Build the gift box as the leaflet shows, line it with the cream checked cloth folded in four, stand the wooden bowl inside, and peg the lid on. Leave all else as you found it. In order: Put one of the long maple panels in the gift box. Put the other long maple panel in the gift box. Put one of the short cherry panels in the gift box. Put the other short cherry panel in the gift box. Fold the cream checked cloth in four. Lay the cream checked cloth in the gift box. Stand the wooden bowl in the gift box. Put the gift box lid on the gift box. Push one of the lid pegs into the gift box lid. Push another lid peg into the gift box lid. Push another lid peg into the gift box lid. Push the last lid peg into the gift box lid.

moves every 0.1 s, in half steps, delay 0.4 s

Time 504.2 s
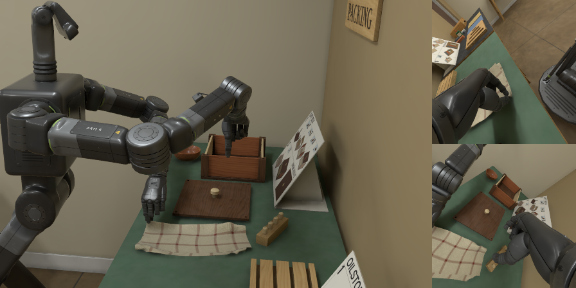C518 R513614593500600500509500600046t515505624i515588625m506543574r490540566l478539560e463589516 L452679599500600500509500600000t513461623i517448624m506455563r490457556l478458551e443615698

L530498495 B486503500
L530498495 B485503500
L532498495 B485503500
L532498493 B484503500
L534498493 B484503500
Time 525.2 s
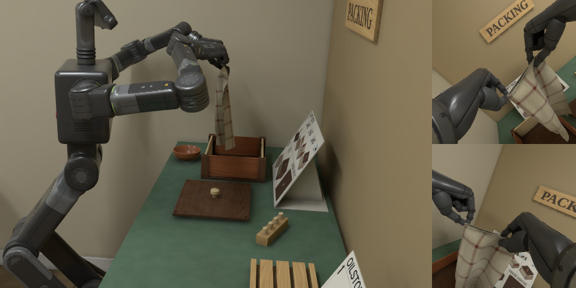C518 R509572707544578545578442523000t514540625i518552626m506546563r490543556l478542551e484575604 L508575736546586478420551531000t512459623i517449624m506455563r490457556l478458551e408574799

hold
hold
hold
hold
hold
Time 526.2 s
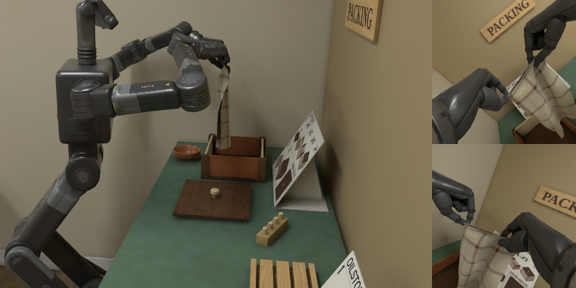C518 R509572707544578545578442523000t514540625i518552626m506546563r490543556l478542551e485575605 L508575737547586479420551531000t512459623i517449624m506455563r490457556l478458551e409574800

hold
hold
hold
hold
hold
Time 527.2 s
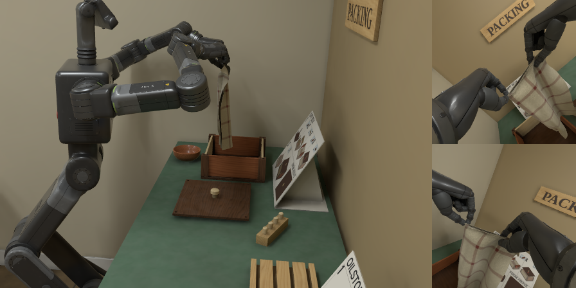C518 R509572707544578545578442523000t514540625i518552626m506546563r490543556l478542551e485575605 L508575737547586479420551531000t512459623i517449624m506455563r490457556l478458551e409574800

R499504560498514504500 L517502560502516504500
R499502544498510504500e489484556 L515502544502512504500
R498498520500506502500 L506500518
R498496502 L502498502
hold
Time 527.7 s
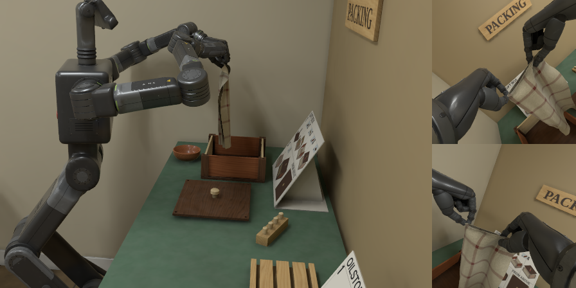C518 R510573717545579541581445518000t514540625i518552626m506546563r490543556l478542551e485573618 L511576746542587476421548538000t512459623i517449624m506455563r490457556l478458551e409576800

hold
hold
hold
hold
R500498496
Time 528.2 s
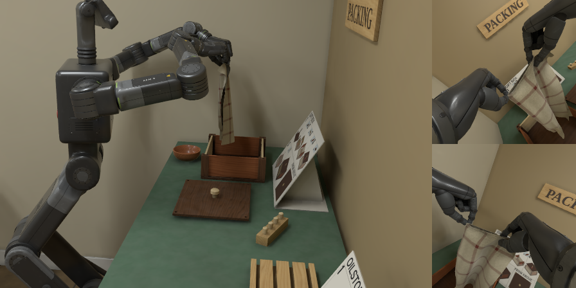C518 R510573723546580538583446514000t514540625i518552626m506546563r490543556l478542551e483571626 L513576752539588474422547542000t512459623i517449624m506455563r490457556l478458551e410577800

hold
hold
R498496496
hold
hold
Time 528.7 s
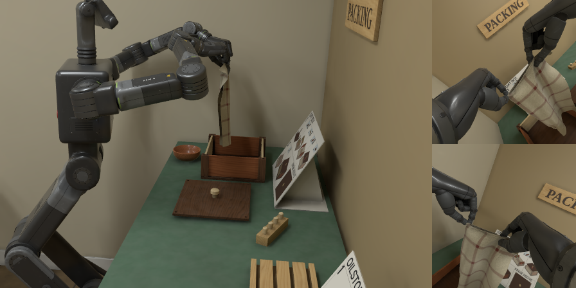C518 R511573723546580538583446514000t514540625i518552626m506546563r490543556l478542551e483571626 L513576752539588474422547542000t512459623i517449624m506455563r490457556l478458551e410577800

hold
hold
hold
hold
hold
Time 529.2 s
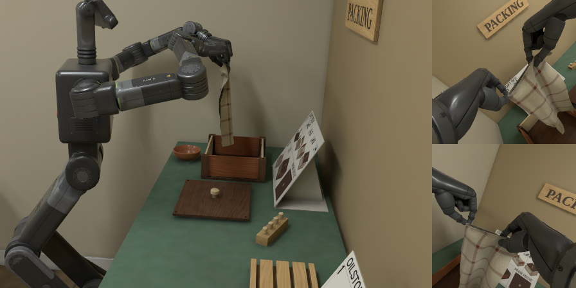C518 R511573723546580538583446514000t514540625i518552626m506546563r490543556l478542551e483571626 L513576752539588474422547542000t512459623i517449624m506455563r490457556l478458551e410577800

hold
hold
hold
hold
hold
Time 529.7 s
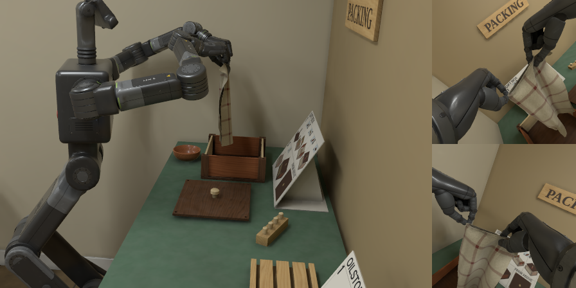C518 R511573723546580538583446514000t514540625i518552626m506546563r490543556l478542551e483571626 L513576752539588474422547542000t512459623i517449624m506455563r490457556l478458551e410577800

hold
hold
hold
hold
hold
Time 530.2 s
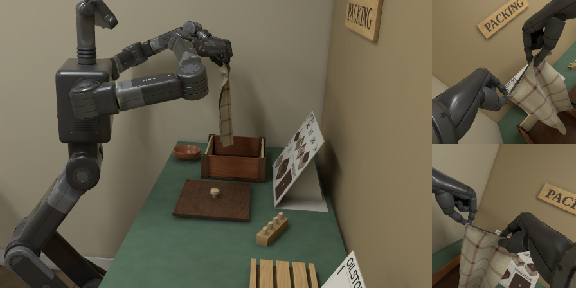C518 R511573723546580538583446514000t514540625i518552626m506546563r490543556l478542551e483571626 L513576752539588474422547542000t512459623i517449624m506455563r490457556l478458551e410577800

hold
hold
hold
hold
hold
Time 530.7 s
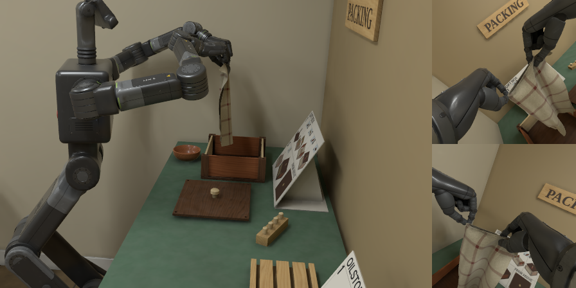C518 R511573723546580538583446514000t514540625i518552626m506546563r490543556l478542551e483571626 L513576752539588474422547542000t512459623i517449624m506455563r490457556l478458551e410577800

hold
L498484496
L498470496
L498460496
L498464496
L498476496
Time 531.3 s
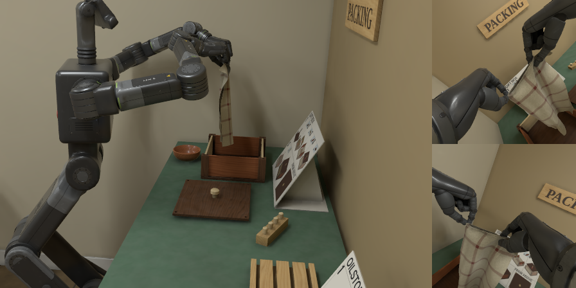C518 R511573723546580538583446514000t514540625i518552626m506546563r490543556l478542551e483571626 L513576752539588474422547542000t512459623i517449624m506455563r490457556l478458551e410577800

hold
hold
hold
hold
hold
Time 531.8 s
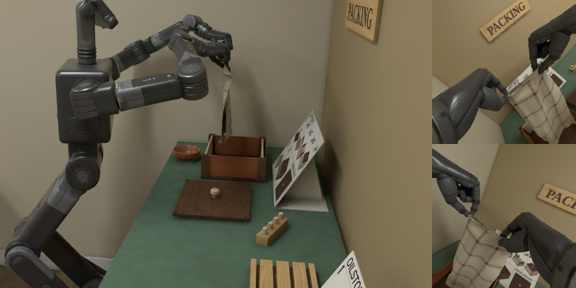C518 R511573723546580538583446514000t514540625i518552626m506546563r490543556l478542551e483571626 L513569752539588475422547542000t512459623i517449624m506455563r490457556l478458551e412574799

R498498494 L498496494
hold
L498496494
hold
L498498496
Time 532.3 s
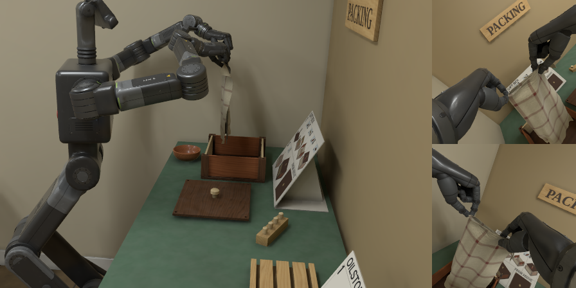C518 R511573723546580538583446514000t514540625i518552626m506546563r490543556l478542551e483571626 L513569752539588474422547542000t512459623i517449624m506455563r490457556l478458551e412574799

hold
hold
hold
hold
hold
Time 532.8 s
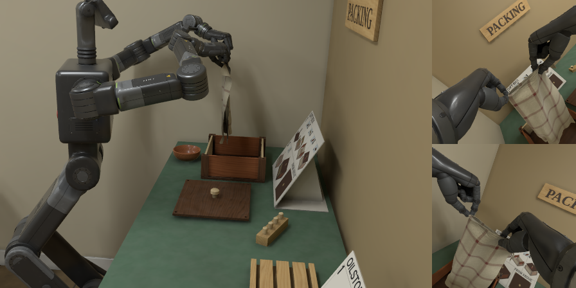C518 R511573723546580538583446514000t514540625i518552626m506546563r490543556l478542551e483571625 L513569752539588475422547542000t512459623i517449624m506455563r490457556l478458551e412574799

hold
hold
hold
hold
R492518498 L490518498
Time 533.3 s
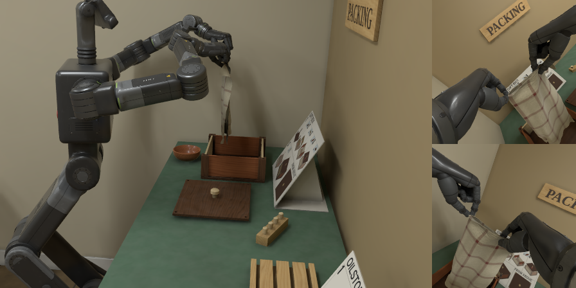C518 R511573723546580538583446514000t514540625i518552626m506546563r490543556l478542551e483571625 L513569752539588475422547542000t512459623i517449624m506455563r490457556l478458551e412574799

R484538500498500500500 L484540500
R478556503 L478558503500502502500
R476560503 L478562503
R476564501500500502500e502532506 L476564503502500502500
R478564501e502528504 L476566503
R478562501500498502500 L478564503
R482562500498498502500 L482562500
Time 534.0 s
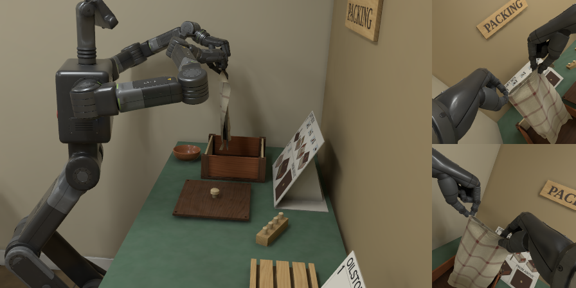C518 R507583724546581538583446515000t514540625i518552626m506546563r490543556l478542551e484576626 L510580753538589474422546543000t512459623i517449624m506455563r490457556l478458551e407579801

R502552500e500522504 L500552498500500502500e490506502
R522540497498500502500e502520494 L522542497502500504500
R538530493498500504500 L538530495
R544528491 L544526493502502504500
R544524493500498504500 L544524491502500502500
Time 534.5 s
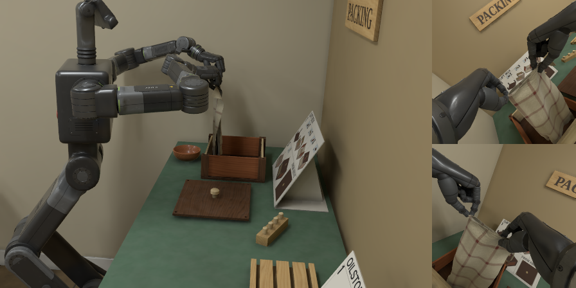C518 R503599725544582537584448516000t514540625i518552626m506546563r490543556l478542551e485584627 L506596754538589475421545543000t512459623i517449624m506455563r490457556l478458551e400583803

R544528493 L544526493502500502500
R546536493 L544536495
R548548493500500502500e500524492 L546546495502500502500
R548554493e500524490 L548554493
R548554493e500526492 L548554493
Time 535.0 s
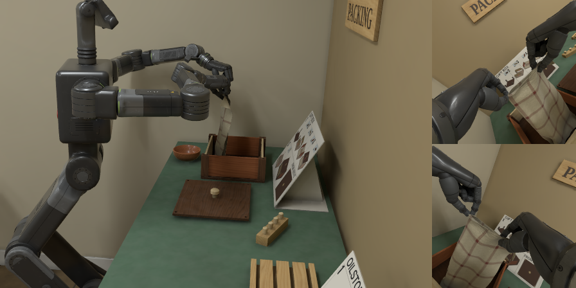C518 R514607723541583537585451517000t514540625i518552626m506546563r490543556l478542551e485589623 L517604753535591476421542544000t512459623i517449624m506455563r490457556l478458551e409584800

R548554493500500500500e498532494 L548556493
R548552493e498526498 L548552493502500500500
R546552493500498502500 L548552493
R546554493 L546554493502498502500e543522475
R548554493 L546552493e543522473
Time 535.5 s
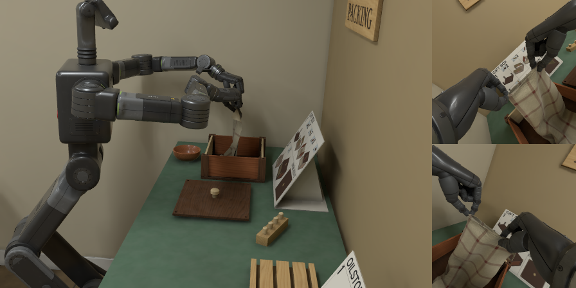C518 R525619722540584537586452517000t514540625i518552626m506546563r490543556l478542551e485594620 L528616752534591477420541544000t512459623i517449624m506455563r490457556l478458551e418587797

R548554493500500500500 L548554493e545526469
R546556493 L548556493500500500500e551536463
R542552495498500502500 L542554495502502502500e543532463
R518552496496496506500 L516554498504504506500
R488546498492492510500 L486548498508504510500
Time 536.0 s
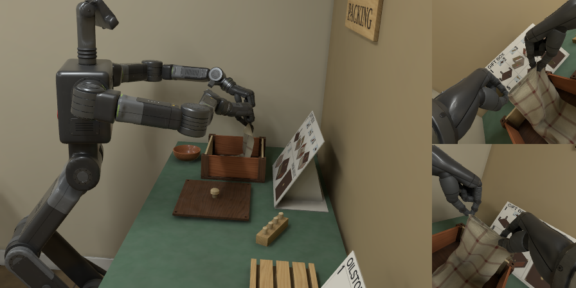C518 R539635721538585537587453518000t514540625i518552626m506546563r490543556l478542551e484602620 L542632750533592478419539544000t512459623i517449624m506455563r490457556l478458551e432595790

R468540501490490512500 L464544499510506512500
R460538501488490512500 L454542501510508512500
R458540501488490512500 L452546501510508514500
R458540501488490514500e498500506 L454546501510508514500
R458540501488490514500e498498508 L456544501510508514500
